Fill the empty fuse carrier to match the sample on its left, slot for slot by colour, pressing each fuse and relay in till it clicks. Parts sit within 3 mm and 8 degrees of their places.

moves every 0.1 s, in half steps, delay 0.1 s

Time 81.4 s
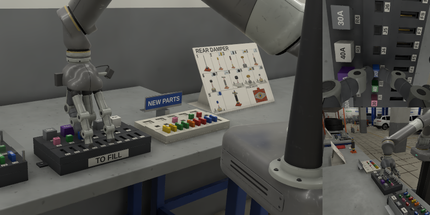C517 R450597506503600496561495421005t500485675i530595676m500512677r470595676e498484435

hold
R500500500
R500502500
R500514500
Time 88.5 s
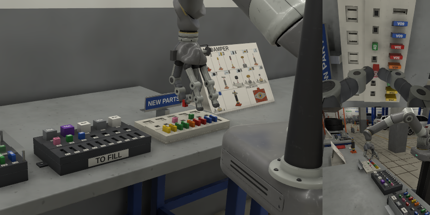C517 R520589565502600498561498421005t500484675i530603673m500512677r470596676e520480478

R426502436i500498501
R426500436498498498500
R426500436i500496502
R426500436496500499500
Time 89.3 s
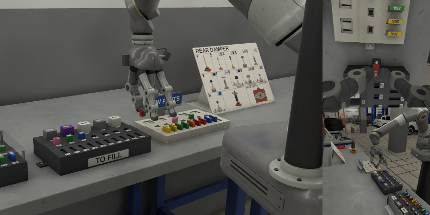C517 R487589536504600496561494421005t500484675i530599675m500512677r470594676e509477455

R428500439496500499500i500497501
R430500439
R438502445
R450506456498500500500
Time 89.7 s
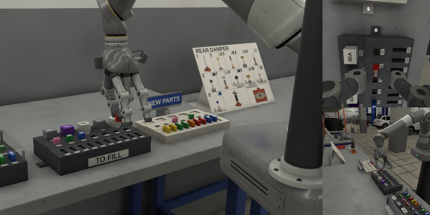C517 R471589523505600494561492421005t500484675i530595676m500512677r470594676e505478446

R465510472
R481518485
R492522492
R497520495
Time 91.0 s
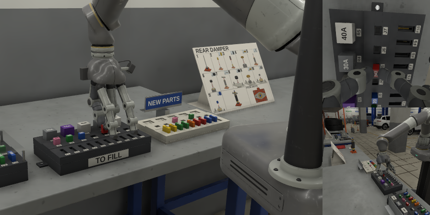C517 R464595517503600496561495421005t500484675i530595676m500512677r470594676e502480441

R500508500
R500508502
R500506500
R500504500
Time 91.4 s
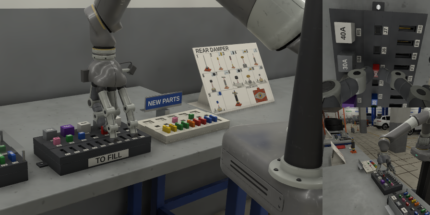C517 R464596517501600499561498421005t500484675i530595676m500512677r470594676e502480440

R500504500
hold
hold
hold
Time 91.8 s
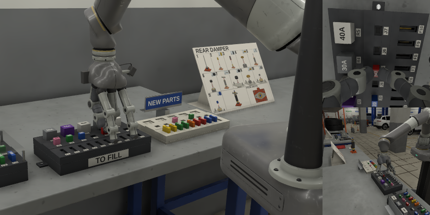C517 R464597517501600499561498421005t500484675i530595676m500512677r470594676e501480440

R500514500
R500526500
R500526500
R500522500
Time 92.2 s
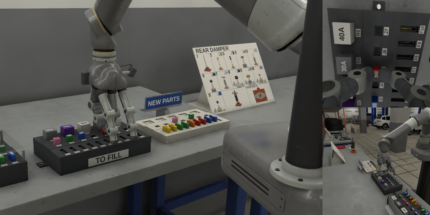C517 R464598517501600499561499421005t500485674i530595676m500512677r470594676e501481440

R500508500
R500496500
R500494500
hold
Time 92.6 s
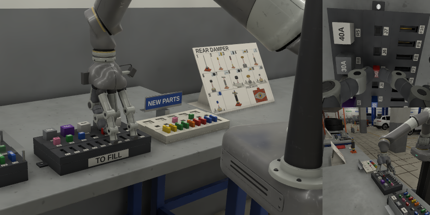C517 R464598517501600499561498421005t500485674i530595676m500513677r470594676e501480440

hold
R500496500t500517492m500472486
R500498500t500500499m500499500
R500496500t500499500m500501500
R500492500t500498500m500502500
R500480500t500497500m500502499
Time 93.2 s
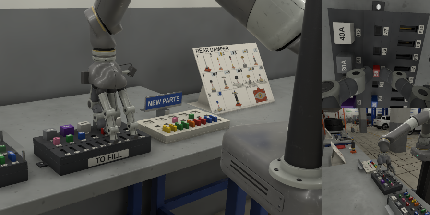C517 R464597517501600499561498421009t500483674i530595676m500515678r470594676e501480440

R502468500i500502499m500502499r500502499
R509470506i500512494m500504500r500512494
R517476516t500497501i500517491r500516491
R531482527i500517490m500503501r500521488
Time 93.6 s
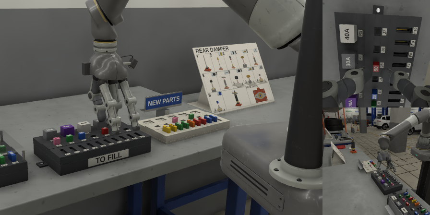C517 R465591518501600499561498421014t500481674i530601673m500518677r470600673e503477439

R543488538t500497501i500516489r500515491
R556494551t500498501i500513490r500511493
R565498559i500510492r500508493
R568498560m500501500r500506495
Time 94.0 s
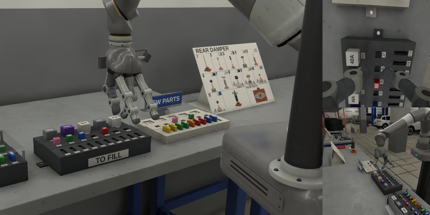C517 R476589527501600499561498421019t500478675i530620661m500520678r470619662e506476444

R570498561
R570500563i500501499
R568502562i500501499
R568500562
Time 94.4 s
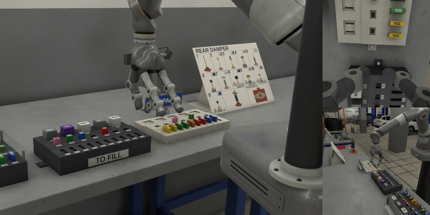C517 R492589541501600498561498421020t500478676i530624658m500521678r470625657e510475454

R568498560
R567500558
R561502557
R551508546
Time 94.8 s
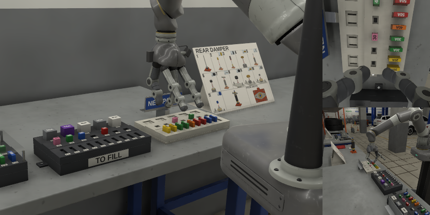C517 R507589554501600498561498421020t500478676i530625657m500521678r470624657e514477465

R539518535
R526532522
R514544511
R505544505
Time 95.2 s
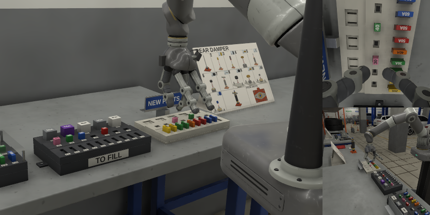C517 R514594561501600498561498421020t500478676i530625657m500521678r470624657e517481473

R502538502
R500530498
R500520498
R500510500
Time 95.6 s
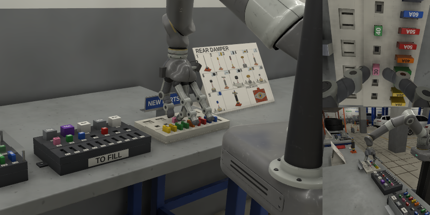C517 R515602562501600498561498421020t500478676i530625657m500521678r470624657e515485476

hold
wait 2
Rt500505500m500495500
hold
Rm500495500
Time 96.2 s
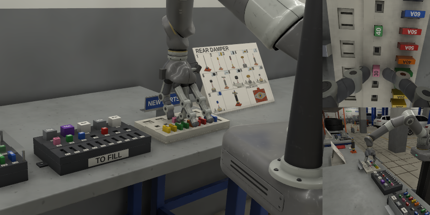C517 R515603562501600499561498421019t500478676i530625657m500520678r470624657e515485476

Rt500505500m500495500
Rt500505500m500495500
Rt500501500m500499500
Rt500513494i500496503m500479490r500498502
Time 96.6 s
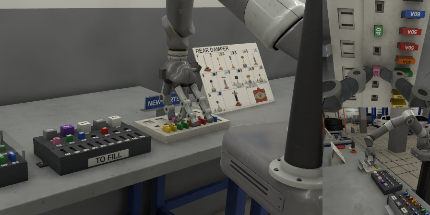C517 R515603562501600499561498421009t500483676i530625657m500515679r470624657e515485476

Rt500525486i500493506m500461476r500495504
Rt500534479i500493506m500450464r500491507
Rt500533480i500492506r500492506
R500498498i500492506m500450465r500492506
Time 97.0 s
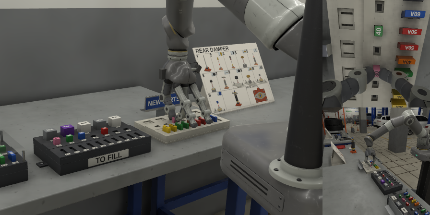C517 R515603562501600499561498421005t500486674i530618662m500514677r470618663e515485476

R500496498t500532482i500492506r500492505
R500486500i500492505r500492505
R500470500i500492505r500492505
R497458497i500492505r500492505
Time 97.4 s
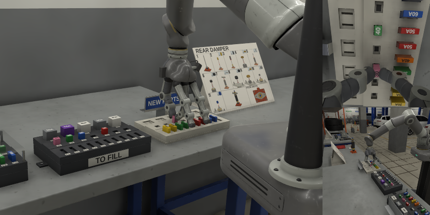C517 R515601562501600499561498421005t500486674i530608669m500514677r470608669e515484476

R488454489i500492505r500492505
R478460479498500500500i500493504r500492504
R462470467496500499500
R449480454497500497500r500495502
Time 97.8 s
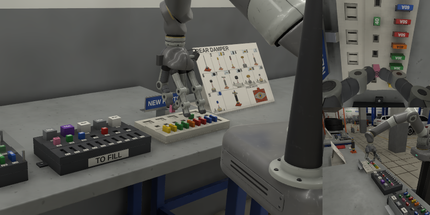C517 R511591558501600498561498421005t500486674i530600675m500514677r470599674e516480471

R437490443
R432496438498500498500i500498500r500497501
R430500437
R430500437497500497500i500498501
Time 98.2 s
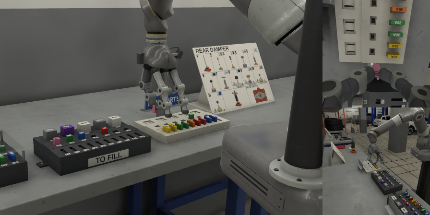C517 R497589545503600497561496421005t500486674i530597675m500514677r470595676e512477461

R430500435i500498501
R432500438496500499500
R433500440
R442502448498500500500
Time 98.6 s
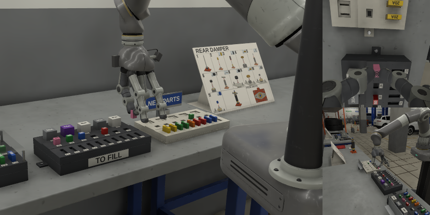C517 R481589531504600495561493421005t500486674i530595676m500514677r470594676e507477451

R452506457496498499500
R468512470
R481518483498500500500
R492520492
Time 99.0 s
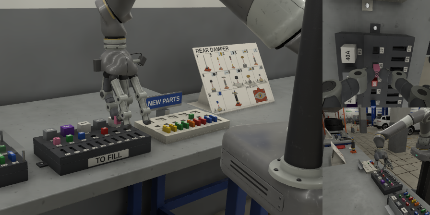C517 R472591523505600493561492421005t500486674i530595676m500514677r470594676e504479446

R498520498
R502516500
hold
hold
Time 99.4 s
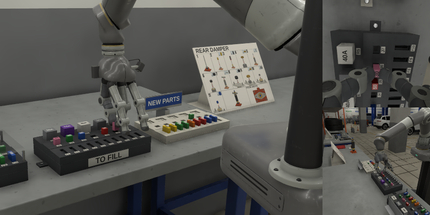C517 R471595522505600493561491421005t500486674i530595676m500514677r470594676e502481446

hold
R500502500
R498504500
R498506500
R500506500
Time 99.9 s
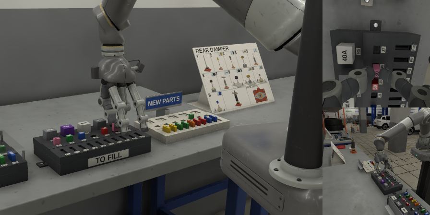C517 R471596522505600493561491421005t500486674i530595676m500514677r470594676e502481446

R502506500
R500506500
R500504500
hold
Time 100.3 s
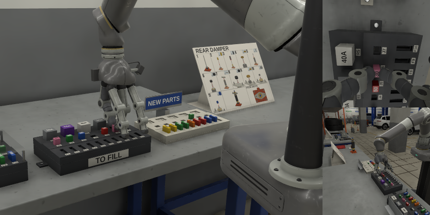C517 R471597522505600493561491421005t500486674i530595676m500514677r470594676e502482447

hold
R500514500
R500526500
R500524500
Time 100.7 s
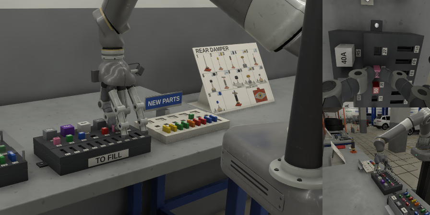C517 R471598522505600493561492421005t500486674i530595676m500514677r470594676e501482447

R500520500
R500508500
R500496500
R500494500
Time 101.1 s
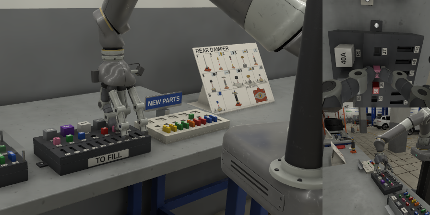C517 R471598522505600493561492421005t500486674i530595676m500514677r470594676e501482447

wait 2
R500496500t500517492m500472486
Rt500500499m500499500
Rt500499500m500501500
R500490500t500498500m500502500
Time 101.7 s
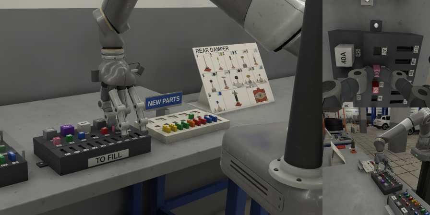C517 R471597522505600493561492421008t500484675i530595676m500515678r470594676e502482447

R500478500t500497500m500502499
R502470500t500496500i500502499m500503499r500502499
R509472506i500512494r500513494
R519476517t500496501i500519489r500520489
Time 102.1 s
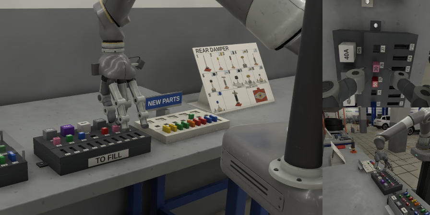C517 R471592522505600493561492421013t500481675i530596676m500518677r470595676e503480446

R536482531500500500500i500519488m500502501
R550488544502500500500t500497501i500516489r500516489
R563494557i500512491r500512491
R573498566502500502500i500509493r500510492
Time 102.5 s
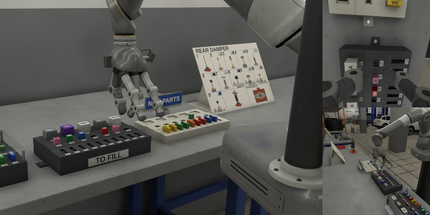C517 R480589530505600494561493421019t500478675i530618663m500520678r470617663e506478449

R579498569
R581498567502500500500
R579500567504500501500
R577502568
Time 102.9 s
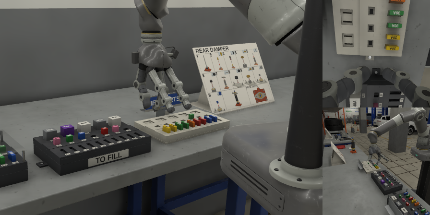C517 R498589545504600495561494421020t500478676i530624658m500520678r470624658e511477460

R579500569
R579500569503500503500
R575498566
R570500561
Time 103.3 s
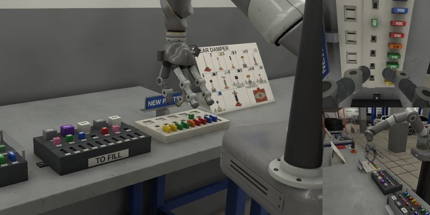C517 R515589561502600497561496421020t500478676i530624658m500520678r470624657e517479472

R558510552502502500500
R545520539504502501500
R529530525504500501500
R516540512
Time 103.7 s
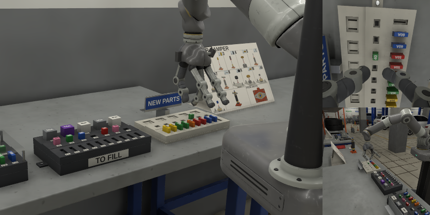C517 R527592571501600498561497421020t500478676i530624658m500520678r470624657e522483481

R505544505
R500540500
R500530500
R502520500
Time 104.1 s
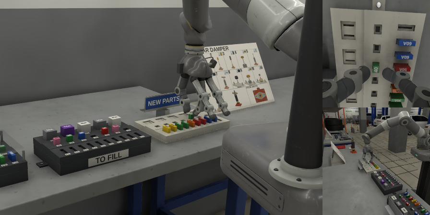C517 R528601572501600498561498421020t500478676i530624658m500520678r470624657e521487485

hold
hold
hold
R500500500
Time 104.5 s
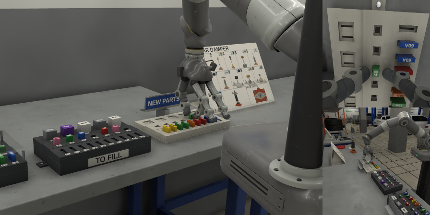C517 R529603572501600498561498421020t500478676i530624658m500520678r470624657e521488486

Rt500504500m500495500
hold
Rt500505500m500494500
Rt500505500m500494500
Rt500504500m500494500
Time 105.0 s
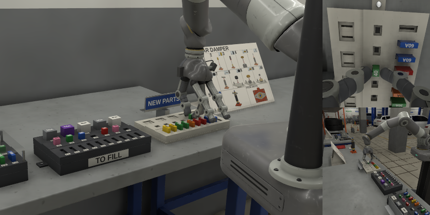C517 R529603572501600498561498421012t500481676i530624658m500516678r470624657e521488486

Rt500505498m500490496
Rt500518491i500495504m500471484r500495505
Rt500531483i500493506m500455469r500493506
Rt500534480i500492506m500451464r500493506
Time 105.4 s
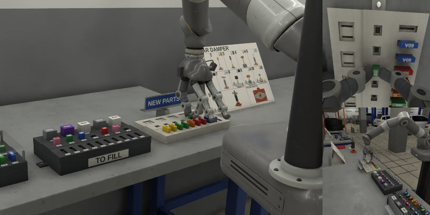C517 R528603572501600498561498421007t500483676i530623658m500513678r470624658e521488486

R500496500t500534480i500492506r500492506
R500492500i500492506m500451465r500492506
R500478500t500533481i500492505r500492506
R498464500i500492505r500492505
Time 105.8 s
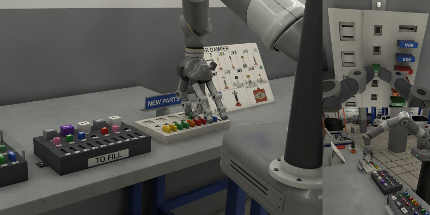C517 R528602572501600499561498421005t500485674i530614666m500512677r470614666e521488486

R493456492i500492505r500492505
R485454484i500492505
R469462473498500500500i500492505r500494503
R457474462
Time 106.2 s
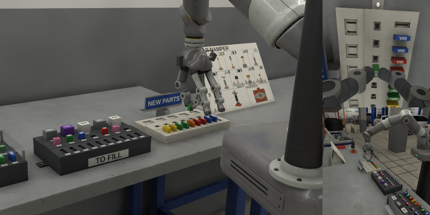C517 R527593571501600499561498421005t500485674i530604672m500512677r470605672e522483482

R443488450497500497500i500496502r500496502
R435494442r500495502
R432498438
R432498438496500499500i500498500r500496502
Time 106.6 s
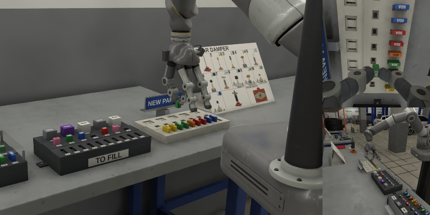C517 R515589560502600497561497421005t500485674i530598675m500512677r470600674e517479472

R432500440497500497500
R432502440i500498501r500498501
R432500438498500500500
R432498440496500499500
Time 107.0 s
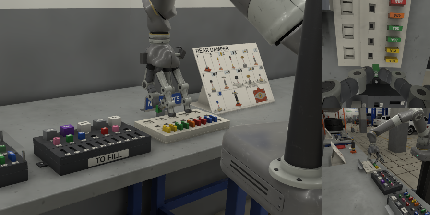C517 R499589546504600496561495421005t500485674i530596676m500512677r470596676e512477461

R433500442
R436502445
R449504454498500500500
R463508465497500497500
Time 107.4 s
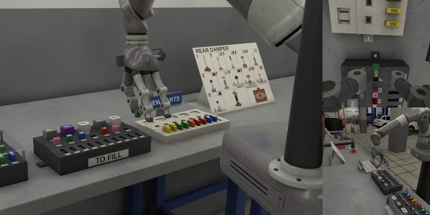C517 R484589533504600495561493421005t500485674i530595676m500512677r470595676e508477452

R476516478
R487520487
R495520495
R498518500
